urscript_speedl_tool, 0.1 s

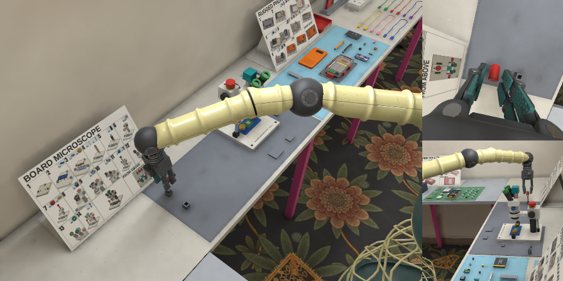R -159 1104 855, 12 98 14, 76 0 -65, 34. Camera 1204, 0 73 68, 100 0 0

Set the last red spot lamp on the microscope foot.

speedl(in_tool([-0.010, 0.001, 0.038, 0.00, 0.00, 0.00]), a=5)
rq_move(178)
